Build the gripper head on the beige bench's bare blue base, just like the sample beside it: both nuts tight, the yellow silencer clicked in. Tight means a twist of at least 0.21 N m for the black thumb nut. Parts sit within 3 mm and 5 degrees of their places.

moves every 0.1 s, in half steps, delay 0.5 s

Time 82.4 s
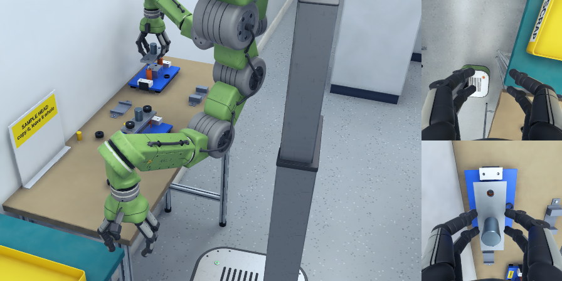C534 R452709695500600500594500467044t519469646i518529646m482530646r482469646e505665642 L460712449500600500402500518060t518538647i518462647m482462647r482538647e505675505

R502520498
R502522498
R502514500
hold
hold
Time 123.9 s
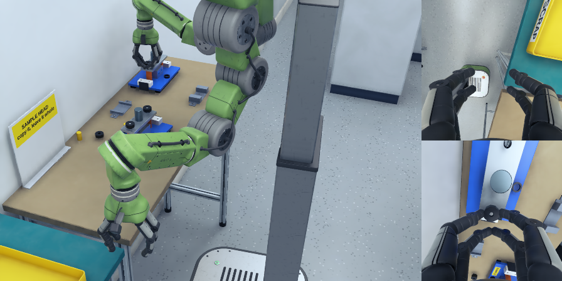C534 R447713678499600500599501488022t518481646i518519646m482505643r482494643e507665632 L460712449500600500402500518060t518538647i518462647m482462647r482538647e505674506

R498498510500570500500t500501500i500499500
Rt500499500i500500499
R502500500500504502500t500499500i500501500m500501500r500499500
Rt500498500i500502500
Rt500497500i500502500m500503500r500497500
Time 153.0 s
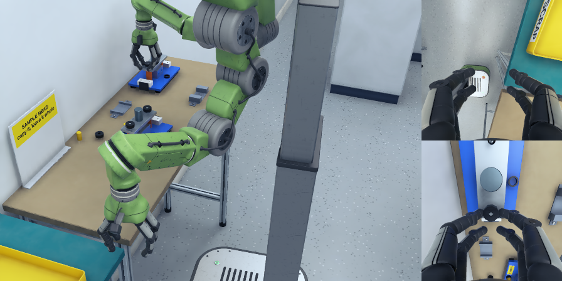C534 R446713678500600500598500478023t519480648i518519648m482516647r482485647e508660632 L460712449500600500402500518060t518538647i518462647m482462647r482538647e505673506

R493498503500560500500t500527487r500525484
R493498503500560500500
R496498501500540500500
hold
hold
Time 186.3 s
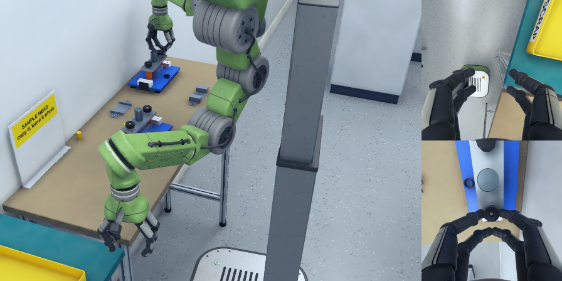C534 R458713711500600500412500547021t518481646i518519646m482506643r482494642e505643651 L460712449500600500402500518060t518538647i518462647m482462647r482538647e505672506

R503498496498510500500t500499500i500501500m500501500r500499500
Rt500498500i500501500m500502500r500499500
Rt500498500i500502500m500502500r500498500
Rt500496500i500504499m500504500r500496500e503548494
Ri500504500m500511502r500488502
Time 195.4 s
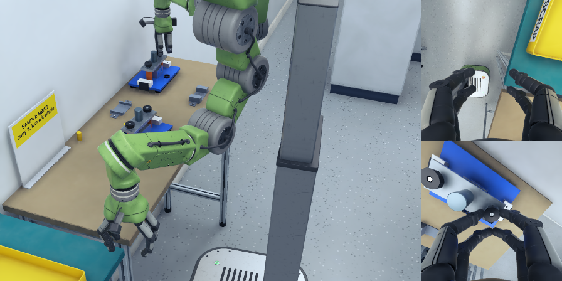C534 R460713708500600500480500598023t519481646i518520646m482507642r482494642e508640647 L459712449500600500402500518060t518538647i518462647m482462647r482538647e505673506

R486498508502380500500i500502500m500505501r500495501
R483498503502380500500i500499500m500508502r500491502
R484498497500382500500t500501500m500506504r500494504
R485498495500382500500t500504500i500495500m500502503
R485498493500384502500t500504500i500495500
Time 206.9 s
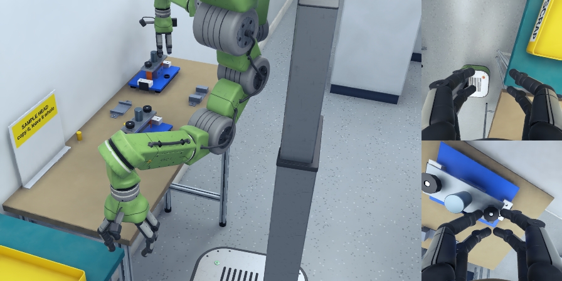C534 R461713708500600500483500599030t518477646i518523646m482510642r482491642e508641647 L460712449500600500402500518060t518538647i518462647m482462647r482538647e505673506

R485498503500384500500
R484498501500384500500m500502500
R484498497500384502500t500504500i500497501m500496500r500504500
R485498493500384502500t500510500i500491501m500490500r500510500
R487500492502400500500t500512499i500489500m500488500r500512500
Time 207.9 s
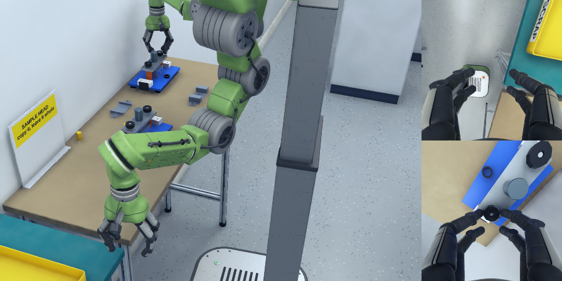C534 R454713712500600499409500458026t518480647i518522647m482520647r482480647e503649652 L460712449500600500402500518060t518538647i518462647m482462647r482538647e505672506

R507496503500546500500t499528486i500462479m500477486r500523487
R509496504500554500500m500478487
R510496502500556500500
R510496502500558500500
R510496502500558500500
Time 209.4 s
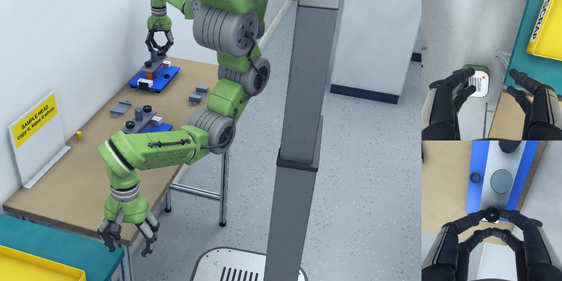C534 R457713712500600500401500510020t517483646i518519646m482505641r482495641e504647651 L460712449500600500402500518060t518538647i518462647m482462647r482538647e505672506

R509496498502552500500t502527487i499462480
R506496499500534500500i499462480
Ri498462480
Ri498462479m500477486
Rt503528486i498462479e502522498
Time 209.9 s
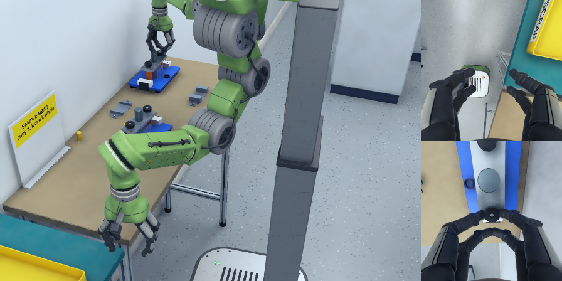C534 R458713711500600499409501541020t517483646i518519646m482505641r482495641e505647651 L460712449500600500402500518060t518538647i518462647m482462647r482538647e505672506

Ri498463479
Ri498462479e502518498
Ri498462479
Ri497462479
Rt501521490i498470486m500482490r500517490
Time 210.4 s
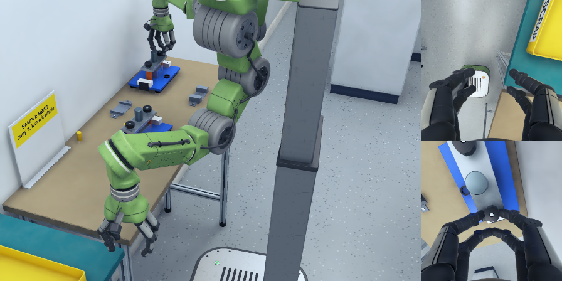C534 R459713711500600500420500560020t516482646i518519646m482505641r482495641e506646650 L460712449500600500402500518060t518538647i518462647m482462647r482538647e505672506

Rt501508497i499489496m500494497r500506497
Rt500499500i500501500m500501500r500499500
Rt500499500i500501500m500501500r500499500
Rt500499500i500502500m500501500r500499500
R502498498t500499500i500502500m500502500r500498500
Rt501495500i500505500m500508501r500492501
Rt501494500i500505500m500512503r500487503
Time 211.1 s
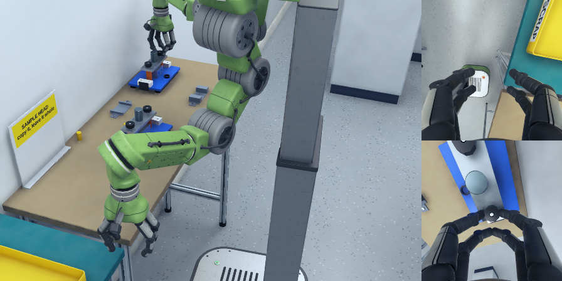C534 R459713711500600500420500560021t517482646i518519646m482506642r482495641e506648650 L460712449500600500402500518060t518538647i518462647m482462647r482538647e505672506

Rt501496500i500503500m500513504r500486504
Rt501499500i500500499m500510503r500489503
Ri500499500m500506502
Rm500504501r500496501
hold
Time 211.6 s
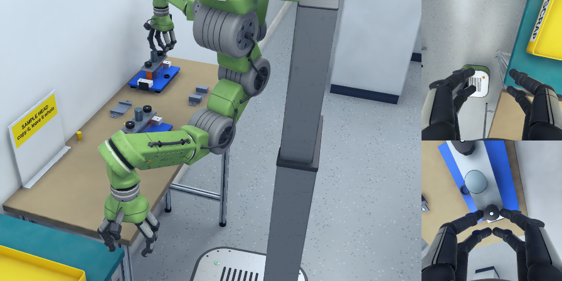C534 R459713711500600500421500561029t517478647i518523647m482510642r482491642e506648650 L460712449500600500402500518060t518538647i518462647m482462647r482538647e505672506

hold
R502496498
hold
hold
hold
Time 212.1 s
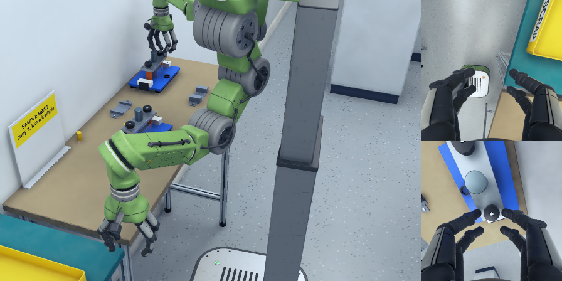C534 R459713711500600500421500561035t518474647i518525647m482524647r482476646e506648650 L460712449500600500402500518060t518538647i518462647m482462647r482538647e505673506

R502494500
R502472500
R500448498t500502500i500499500m500499500r500501500e500484500
R500434492500502502500
R495436483500504502500
R487452463498508502500
R476472441496514501500
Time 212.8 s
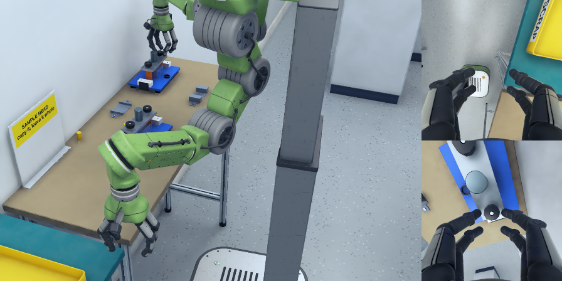C534 R459712711500600500421500561035t518474647i518525647m482525647r482475646e506648650 L460712449500600500402500518060t518538647i518462647m482462647r482538647e505673506

R464488418493520503500
R457496402493522505500
R455502394493524507500
R457506394493524507500
R457514394493524507500
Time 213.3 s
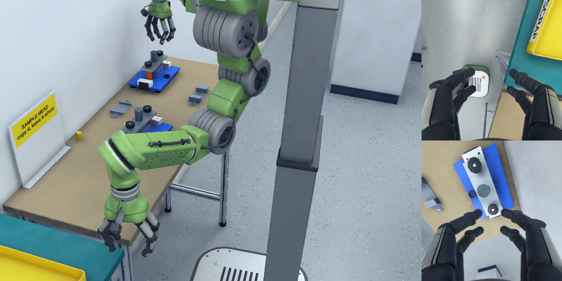C534 R457698706499600499424499565032t518476647i518524647m482524647r482476646e506643648 L460712449500600500402500518060t518538647i518462647m482462647r482538647e505673506

R456520396493524507500
R456526396495524507500
R456526398495524507500
R456526398494524509500
R456522396494524509500
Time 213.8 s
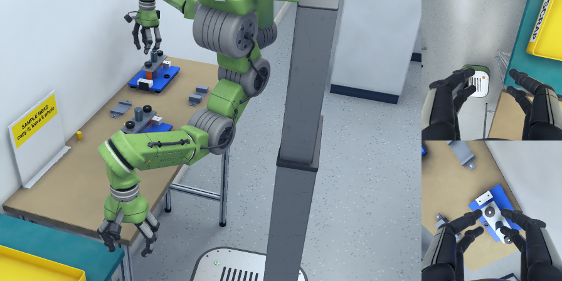C534 R445698681493600495439499579032t518476647i518524647m482524647r482476646e508642635 L460712449500600500402500518060t518538647i518462647m482462647r482538647e505673506

R458524397494524509500
R458524399496524509500
R456524398496524509500
R456522398496524509500
R456522398496524509500
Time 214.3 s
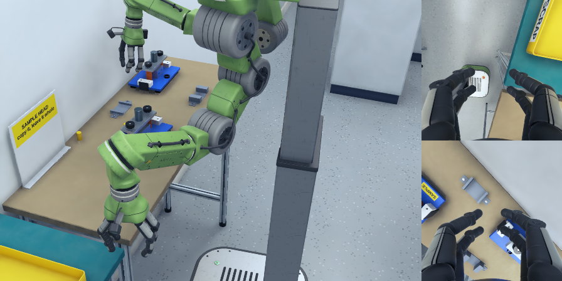C534 R433705654486599494457500590032t518476647i518524647m482524647r482476646e510650625 L460712449500600500402500518060t518538647i518462647m482462647r482538647e505673506

R458524399498524510500
R456524396498524510500
R458524397498524510500
R456522398498522510500
R459522403498522510500
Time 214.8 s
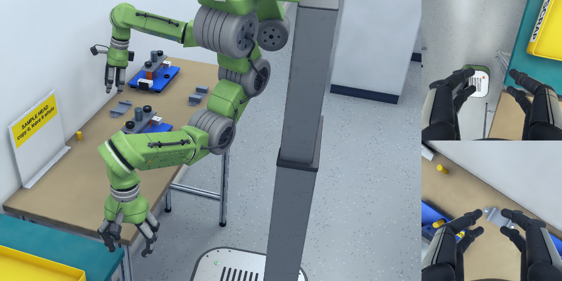C534 R421711627478597495478500598032t518476647i518524647m482524647r482476646e511653617 L460712449500600500402500518060t518538647i518462647m482462647r482538647e505673506

R463520416499520508500
R472518432499516506500
R483522458499510506500
R493528482
R498520498
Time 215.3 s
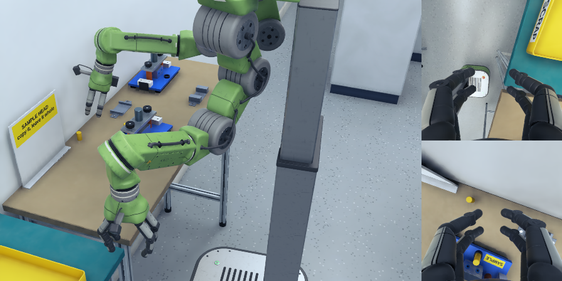C534 R409717601470596500499500600032t518476647i518524647m482524647r482476646e506655609 L460712449500600500402500518060t518538647i518462647m482462647r482538647e505673506

R502506502
hold
hold
hold
hold
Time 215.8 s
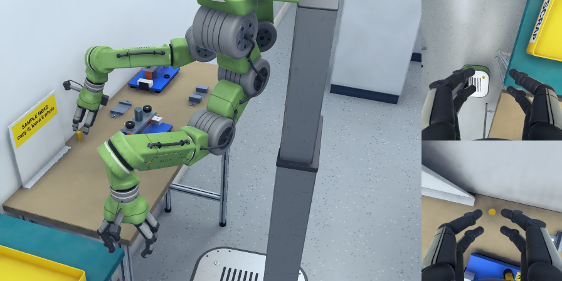C534 R403724588467594503510500600032t518476647i518524647m482524647r482476646e500656603 L459712449500600500402500518060t518538647i518462647m482462647r482538647e505673506

hold
R503500505
hold
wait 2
R502498500
hold
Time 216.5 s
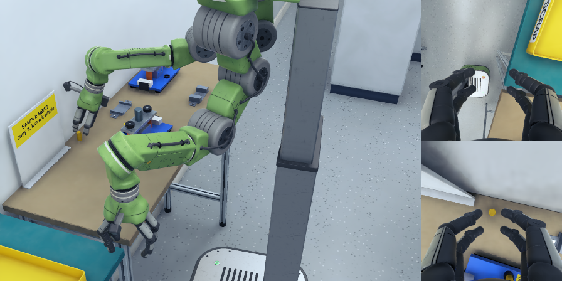C534 R403724588467594503509501600032t518476647i518524647m482524647r482476646e500657603 L460712449500600500402500518060t518538647i518462647m482462647r482538647e505673506

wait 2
R504516501e496494499
R504532501
R504538501
R502534502
R502518502
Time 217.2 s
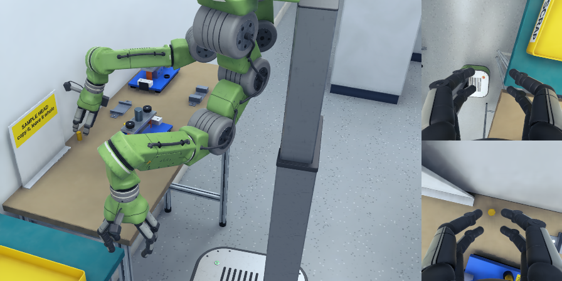C534 R403724588467594503509501600032t518476647i518524647m482524647r482476646e500657603 L460712449500600500402500518060t518538647i518462647m482462647r482538647e505673506

R502506502
R504500501
Rt500504500i500497500m500497500r500502500
Rt500506500i500495500m500495500r500504500
Rr500504500
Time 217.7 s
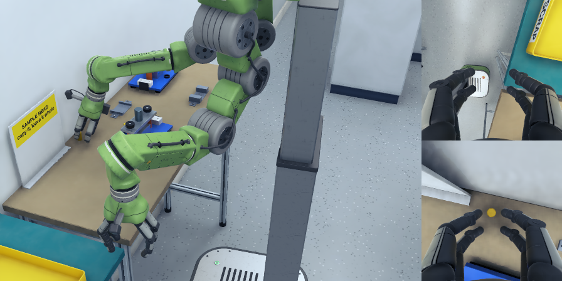C534 R403732589467594503509500600032t518476647i518524647m482524647r482476646e499658603 L459712449500600500402500518060t518538647i518462647m482462647r482538647e505672506

Rt500506500i500495500m500495500r500504500
Rt500506500i500495500m500495500r500504500
Rt500506500i500495500m500495500r500504500
Rt500505500i500495500m500495500r500504500
Rt500501500i500499500m500495500r500504500
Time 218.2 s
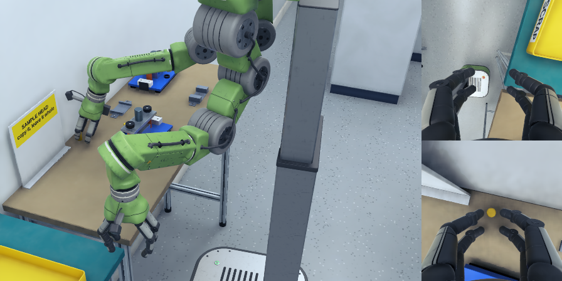C534 R404732588467594503509501600024t518481647i518521647m482521647r482479646e499658603 L460712449500600500402500518060t518538647i518462647m482462647r482538647e506672506

Rm500495500r500504500
Rt500500499i500500499m500497500r500504500
Rt500502499i500498499m500499500r500502500
Rt500512495i500484494m500487494r500512495
Rt500520490i500472487m500475486r500524487
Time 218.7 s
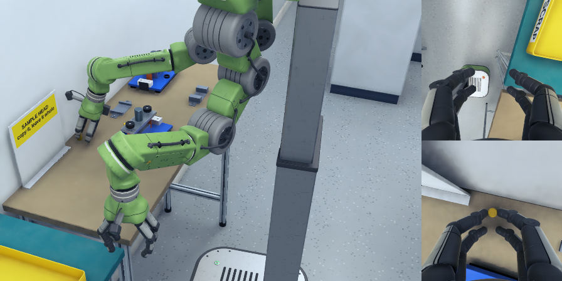C534 R404732588467594503509501600013t518487647i518517647m482514647r482484646e499658603 L460712449500600500402500518060t518538647i518462647m482462647r482538647e505672506

Rt500523488i500468483m500472483r500527484
Rt500520490i500471486m500480488r500520489
Rt500519491i500473487m500482490r500518490
Rt500518492i500474488m500483491r500517491
Rt500517492i500475488m500484491
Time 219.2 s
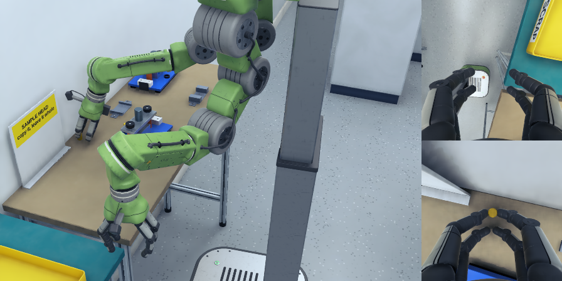C534 R404732588467594503509501600011t518489647i518516646m482505644r482492644e499658603 L459712449500600500402500518060t518538647i518462647m482462647r482538647e505672506

Rt500516492i500476489m500485492r500515492
Rt500516493i500477490r500514493
Rt500515493i500478490m500487493
Rt500514493i500479491r500513494e496490499
Rm500488494r500512494
Rt500514494i500480492
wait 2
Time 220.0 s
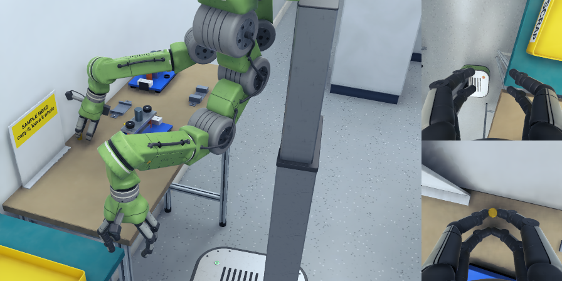C534 R404732588467594503509501600010t518489647i518515646m482504644r482493644e499658603 L460712449500600500402500518060t518538647i518462647m482462647r482538647e505672506

hold
Rt500513494i500481492m500489495r500511495
Rm500490495r500510495
R502484500t500512494
R502458502t500512495r500510496
R506442509
R516440523502502500500
R532452545502504498500
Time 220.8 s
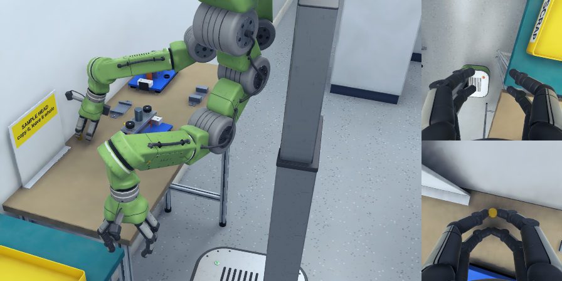C534 R404732588467594503509501600010t518489647i518515647m482504644r482493644e498657603 L460712449500600500402500518060t518538647i518462647m482462647r482538647e506672506

R544466567500506498500i500482493r500509496
R555478586500506500500t500512495i500483493m500491496
R562480595500506500500
R565480598500506498500t500511495m500492496
R563480597500508498500
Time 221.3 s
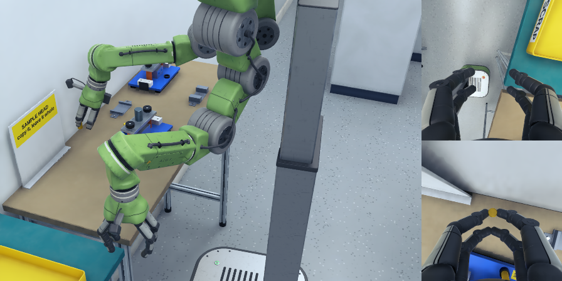C534 R405721591466594503510500599010t518489647i518515646m482504644r482493644e501654604 L459712449500600500402500518060t518538647i518462647m482462647r482538647e506672506

R563482597500508498500i500484493r500508496
R563480597500508498500
R565480598502506498500
R565480598502506498500
R565482598500508500500
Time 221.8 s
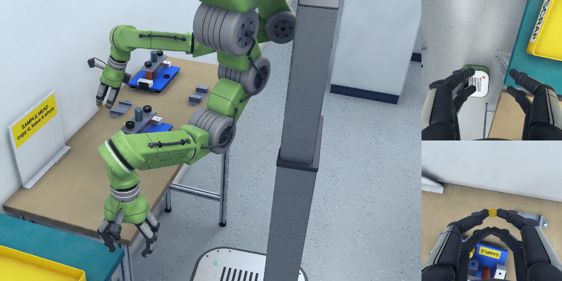C534 R420715614467594505515500599010t518489647i518515647m482504644r482493644e516653610 L460712449500600500402500518060t518538647i518462647m482462647r482538647e506672506

R502498500500500500500
hold
hold
hold
hold
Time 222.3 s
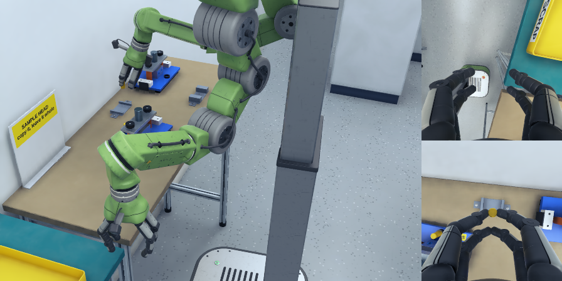C534 R436709638467594507521501598010t518489647i518515646m482504644r482493644e529657613 L460712449500600500402500518060t518538647i518462647m482462647r482538647e505672506

Rt500512495i500483493m500491495r500509496
B497497500
B489489500
B479479500
B469469500
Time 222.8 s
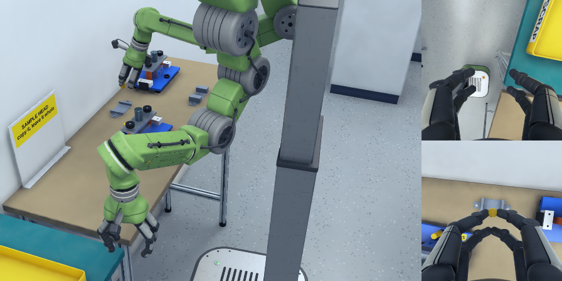C534 R434710636467594507520500598010t518489647i518515646m482504644r482493644e529657613 L459712449500600500402500518060t518538647i518462647m482462647r482538647e505672506

B462461500
B457457500
B456456499
B458458499
B463463500
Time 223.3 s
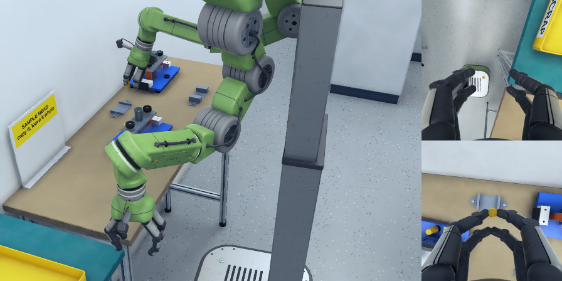C534 R440710639468594507520500598010t518489647i518515646m482504644r482493644e534657616 L465713452501600500402501518060t518538647i518462647m482462647r482538647e511672509

B471472500
B481482500
B492492500
R493502495
hold
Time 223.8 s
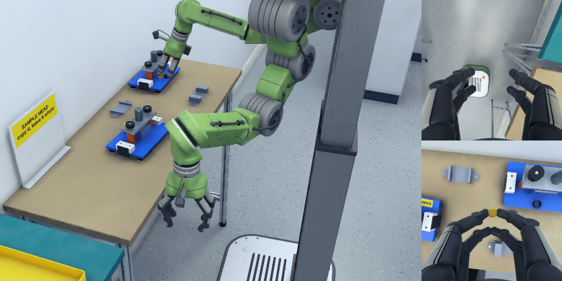C534 R468710657467594506521501598010t518489647i518515646m482504644r482493644e560657631 L493711470500600500402500518060t518538647i518462647m482462647r482538647e536672525

hold
hold
hold
hold
hold
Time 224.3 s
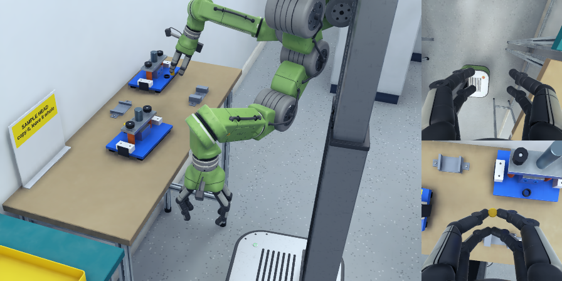C534 R476710661467594507520500598010t518489647i518515646m482504644r482493644e570657638 L501711474500600500402500518060t518538647i518462647m482462647r482538647e546672531

hold
hold
hold
R498506522500504500500
R495514546500506500500
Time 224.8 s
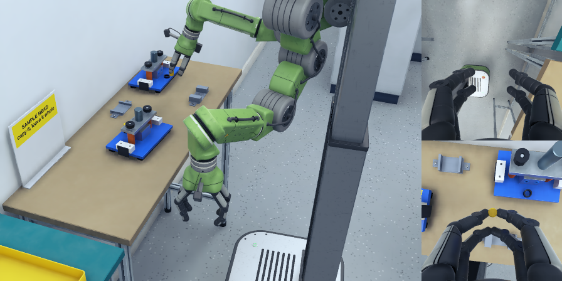C534 R476710661467594507521500598010t518489647i518515646m482504644r482493644e570657637 L501711474500600500402500518060t518538647i518462647m482462647r482538647e546672531

R492520564500508500500
R489522569500510500500
R486524573502510500500
R487522571502510500500
R487522569502510500500
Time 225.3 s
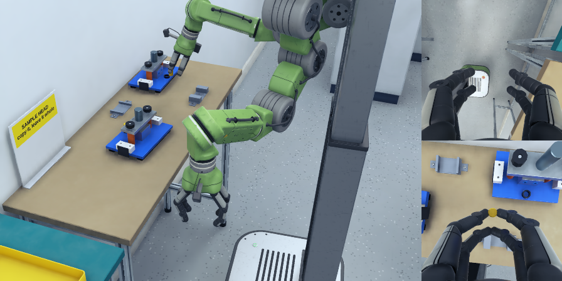C534 R475711663467594507522500598010t518489647i518515646m482504644r482493644e570658638 L500712474500600500402500518060t518538647i518462647m482462647r482538647e546672531

R488522563502508502500
R488528543502506502500
R488528522
R492520509
R498506502500500500500
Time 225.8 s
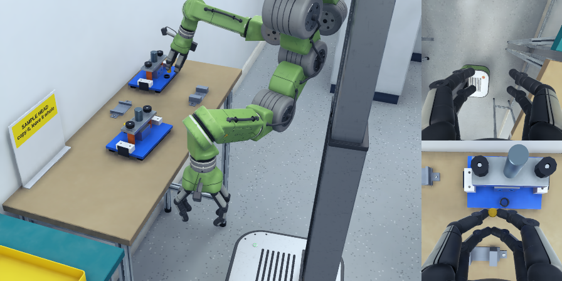C534 R471717681469594510530500595010t518489647i518515646m482504644r482493644e562660642 L500712474500600500402500518060t518538647i518462647m482462647r482538647e546672531

hold
R502498498
hold
hold
hold
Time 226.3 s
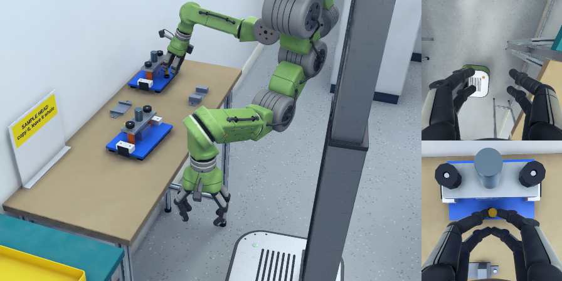C534 R468723689469594511533500594010t518489647i518515646m482504644r482493644e556661647 L500712474500600500402500518060t518538647i518462647m482462647r482538647e546672531

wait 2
R502504498e500490498
R505508495
R505510495
R502510498
R502508500
R502508500
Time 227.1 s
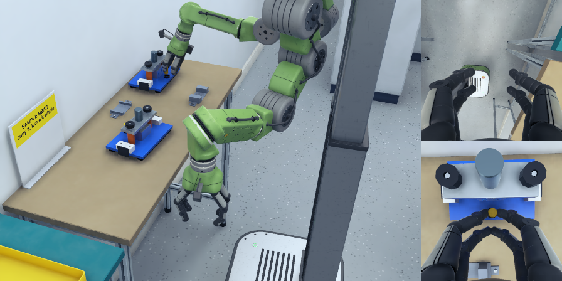C534 R468723689469594511533500594010t518489647i518515646m482504644r482493644e556661647 L500712474500600500402500518060t518538647i518462647m482462647r482538647e546672531

R502508500
hold
hold
hold
R502506500e498490500
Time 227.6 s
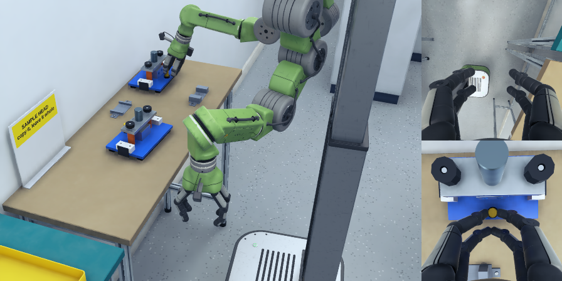C534 R468725689469594511533500594010t518489647i518515646m482504644r482493644e556661646 L500712474500600500402500518060t518538647i518462647m482462647r482538647e546672531

R502514500
R502520500
R502526500
Rt500512494i500482493m500490495r500510495
R502522500t500513494i500481493m500489494r500511494
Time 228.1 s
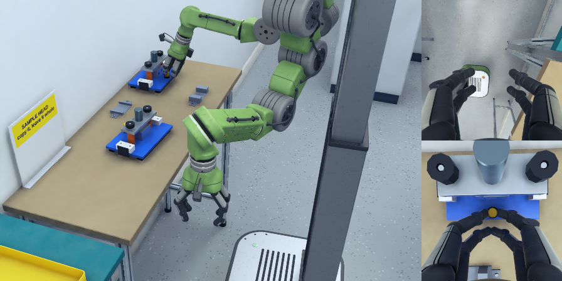C534 R468726689469594511533500594010t518489647i518515646m482504644r482493644e556661646 L500712474500600500402500518060t518538647i518462647m482462647r482538647e546672531

Rt500514494i500479492m500487494r500513494
Rt500516493i500476490m500485492r500515492
R502520500t500517492i500474489m500483490r500517491
R502514500
R504506501m500483491
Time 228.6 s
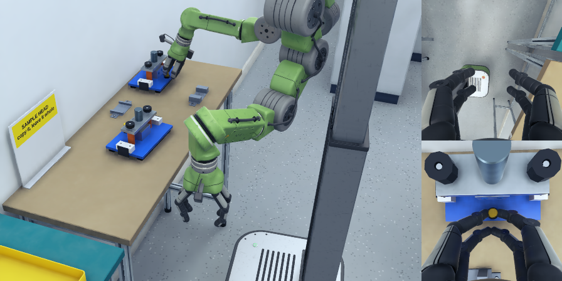C534 R468728689467594512533500594010t518490646i518516646m482504644r482493644e556660647 L501712473500600500402500518060t518538647i518462647m482462647r482538647e546671531

R504498501
R502492500
R502492500
Ri500476489m500484491r500516492
hold
Rt500516492i500477490m500486492r500515493
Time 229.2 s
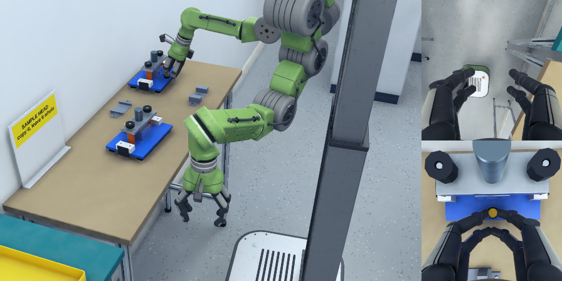C534 R468727689468594512533500594010t518490646i518515646m482504643r482493644e556660646 L501712474500600500402500518060t518538647i518462647m482462647r482538647e546671531

Rt500512495i500483493m500489495r500511495
R500498500t500504498i500494498m500496498r500504498
R500500500t500499500i500501500m500501500r500499500
Rt500499500i500501500m500501500r500499500
Rt500498500i500502500m500502500r500499500
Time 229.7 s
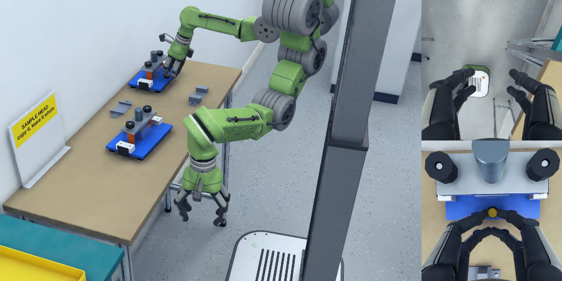C534 R468727689469594511533500594010t518489646i518515646m482504644r482493644e556659646 L500712474500600500402500518060t518538647i518462647m482462647r482538647e546671531

Rt500498500i500502500m500502500r500498500
Rt500494499i500505499m500508500r500494500
R504500499t500492500i500507500m500513502r500490502
Ri500505500m500513502r500490502
R504498501i500502501
R504494501i500499500m500505501r500496501
